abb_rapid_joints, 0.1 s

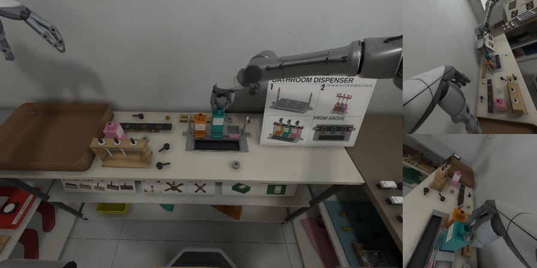R joints 87 50 -96 98 106 -29 -16, 672 -67 159, -1 4 -100, 32 95 3, 2, tips 17 42 134, 27 72 137, 7 48 131, -11 47 60. L joints 49 74 -6 90 106 -99 -30, 603 466 420, 0 -1 -100, -50 87 0, 104, tips 9 10 133, 25 -112 135, 6 -113 135, -11 -113 131. Torso joints 783. Base. Head 1 51. Camera 133 3 652, 63 1 -78, 2 -100 0
T_ROB_R: MoveAbsJ [86.9,49.7,-96.0,97.7,105.9,-29.0,-15.9], vmax, fine, tool0;
T_ROB_R: g_MoveTo 1.9;
T_ROB_R: Set_thumb [17.2,42.2,133.6];
T_ROB_R: Set_index [26.9,72.4,136.8];
T_ROB_R: Set_middle [6.6,48.2,131.3];
T_ROB_R: Set_ring [-10.9,47.0,60.3];
T_ROB_L: MoveAbsJ [49.5,73.6,-6.5,89.7,105.9,-99.2,-30.2], vmax, fine, tool0;
T_ROB_L: g_MoveTo 103.7;
T_ROB_L: Set_thumb [8.8,9.9,133.1];
T_ROB_L: Set_index [24.9,-112.5,134.8];
T_ROB_L: Set_middle [6.5,-112.6,135.3];
T_ROB_L: Set_ring [-11.4,-113.2,131.3];
Set_torso [783.0];
Set_base [0.0,0.0,0.0];
Set_head [1.1,50.7];

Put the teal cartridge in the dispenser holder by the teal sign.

T_ROB_R: MoveAbsJ [86.6,49.6,-95.9,97.4,105.8,-28.9,-16.2], vmax, fine, tool0;
T_ROB_R: g_MoveTo 0.0;
T_ROB_R: Set_thumb [20.2,64.9,124.0];
T_ROB_R: Set_index [23.0,50.4,129.7];
T_ROB_R: Set_middle [5.8,44.3,129.0];
T_ROB_R: Set_ring [-10.9,47.1,60.3];
